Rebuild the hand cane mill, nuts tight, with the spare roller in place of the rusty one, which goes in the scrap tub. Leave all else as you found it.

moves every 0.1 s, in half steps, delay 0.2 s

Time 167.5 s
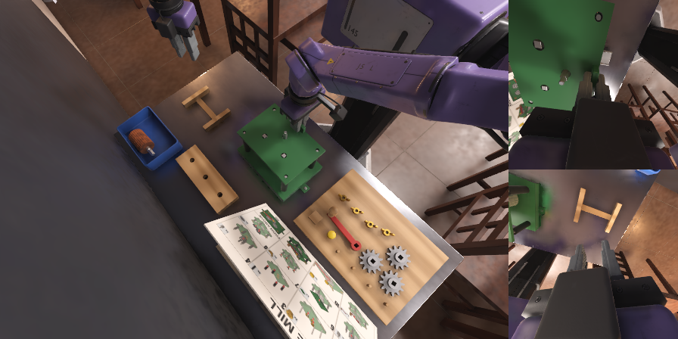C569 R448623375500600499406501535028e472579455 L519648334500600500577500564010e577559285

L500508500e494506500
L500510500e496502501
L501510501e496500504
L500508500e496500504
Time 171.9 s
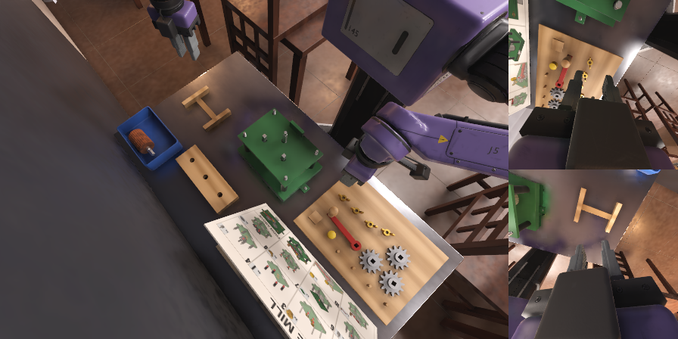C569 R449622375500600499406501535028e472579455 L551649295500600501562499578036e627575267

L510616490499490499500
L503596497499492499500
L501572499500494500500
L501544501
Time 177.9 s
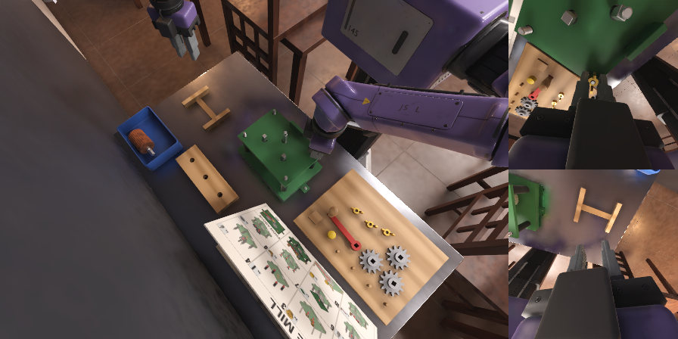C569 R448622375500600499406501535028e472579455 L531652317500600500536500593017e594561274

L500504500500636500500e503552472
L500504500501640501500
L500504500501634501500
L500504500501596501500
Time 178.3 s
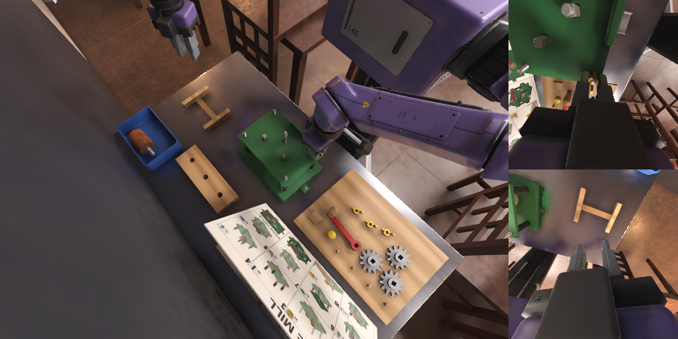C569 R448623375500600499406501535028e472579455 L531652317500600500588500548017e594569270

L500504500500552500500
hold
hold
hold
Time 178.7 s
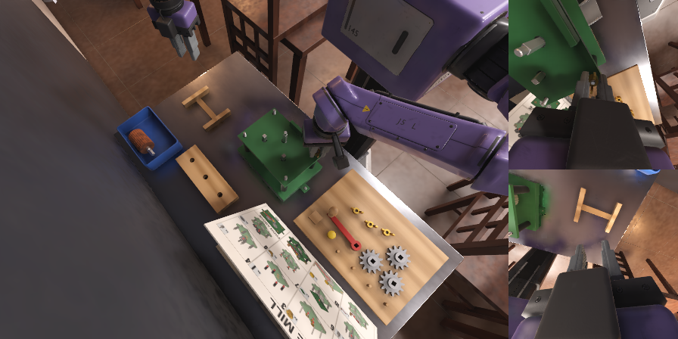C569 R448623375500600499406501535028e472579455 L531652317500600500600500498017e595572268

L500500500
hold
hold
hold
L500500500500500500519
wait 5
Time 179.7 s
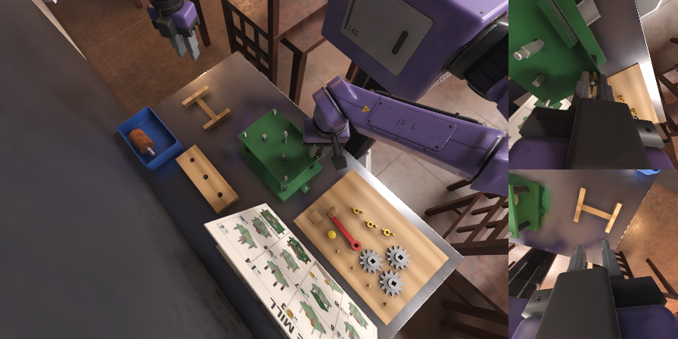C569 R448623375500600499406501535028e472579455 L531652317500600500600500497017e595572268

hold
L500496500
L497490500
L494486500
L487486498
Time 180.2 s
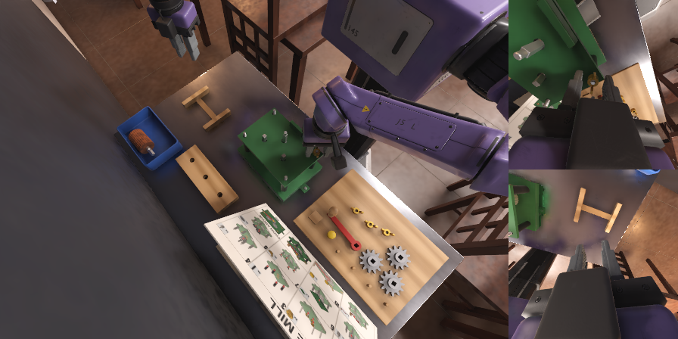C569 R448623375500600499406501535028e472579455 L531652317500600500600500497036e595572268

L486492483500496500500
L486496463500490500500
L482500456500484500500
L475500460500482500500
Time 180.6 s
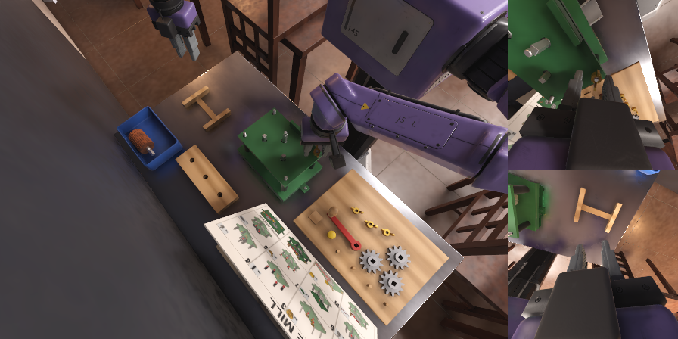C569 R448623375500600499406501535028e472579455 L529650315500600500600500498036e595572269

L468500481500480500500
L462500501497480500500
L463500522497480500500e457492517
L470500541499480501500
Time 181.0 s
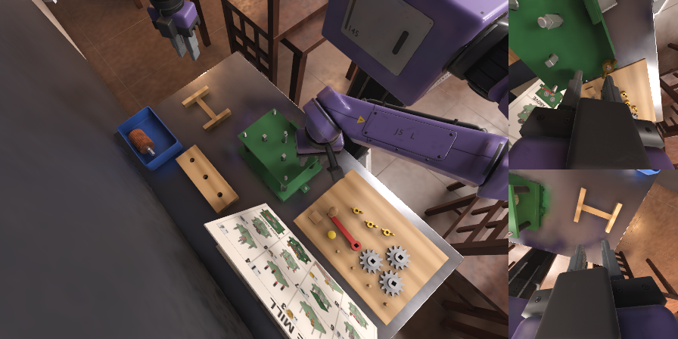C569 R449622375500600499406501535028e472579455 L525650310500600501600500509036e593571269

L484500552500480500500
L498500555501480501500
L514500545500482500500
L527500533500482500500
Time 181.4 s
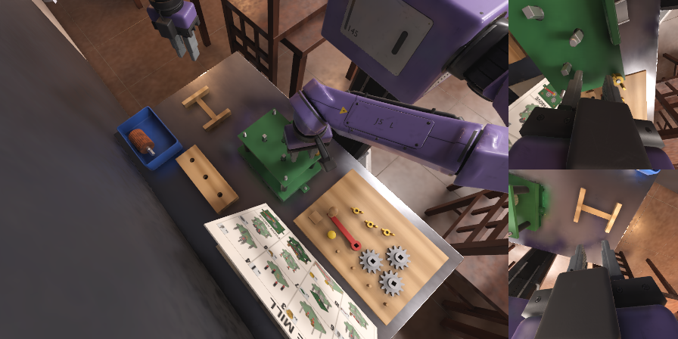C569 R448623375500600499406501535028e472579455 L520650316501600500598500521036e586569273

L537500512500480500500
L544500493501480501500
L544500473503480500500e551502481
L541500456501480499500e555510476
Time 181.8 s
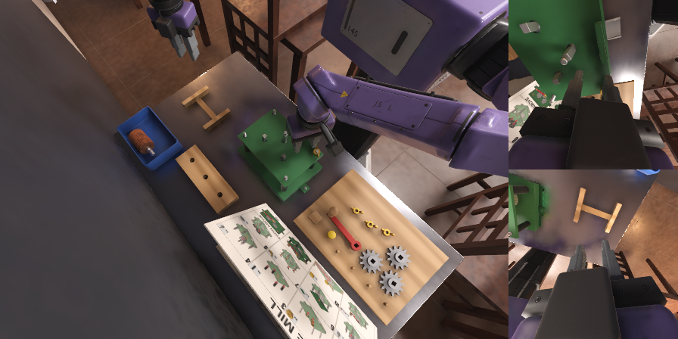C569 R448623375501600499406501535028e472579455 L524650321500600499595500532035e588566274

L529500444500480497500e551512478
L515500438499480499500
L495502446499482499500
L481502460499482499500
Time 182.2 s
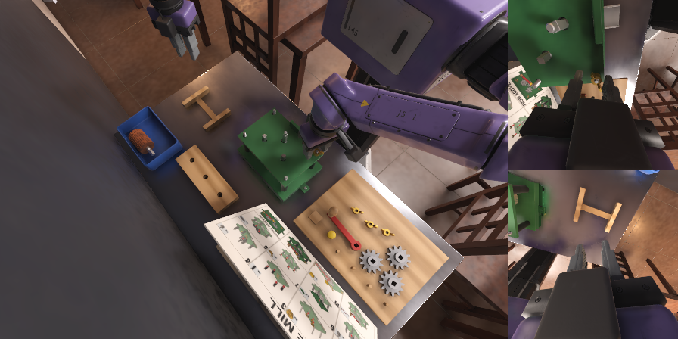C569 R448622375500600499406501535028e472579455 L530650314500600500590500543036e597568270

L466500480499482499500
L459500498500480500500
L456500518499480501500
L459500535499480501500
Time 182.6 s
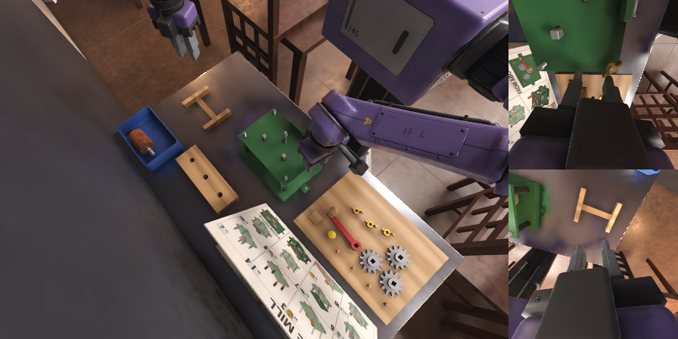C569 R449622375500600499406501535028e472579455 L527650308501600500585499552037e595567271

L470500546499480501500e455488522
L484500549501480501500
L505500542501480501500
L522500531501480501500
